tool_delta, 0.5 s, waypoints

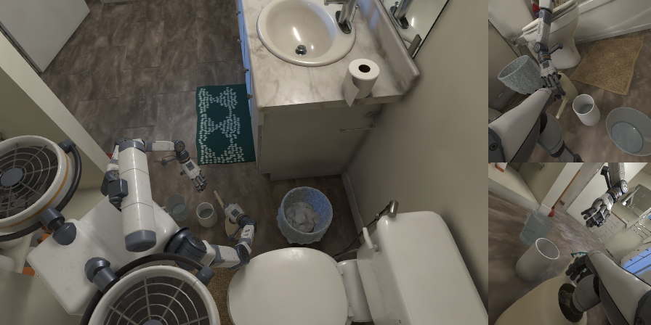R -120 1470 516, -17 95 26, -66 -31 68, 31, tips 16 24 123, 20 71 125, 5 68 124, -13 67 122, -28 68 109. L -320 1364 656, -14 98 -16, -74 0 67, 96, tips 14 27 114, 21 -121 114, 4 -122 115, -13 -122 112, -28 -118 91. Camera 1645, -2 87 49, 100 3 0

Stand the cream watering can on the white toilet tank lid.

R500501496526504500513t499494501i500506500m498509501r500510499l500510500 L500500500500500500499t501500500i500500500m500500500r500500500l500500500
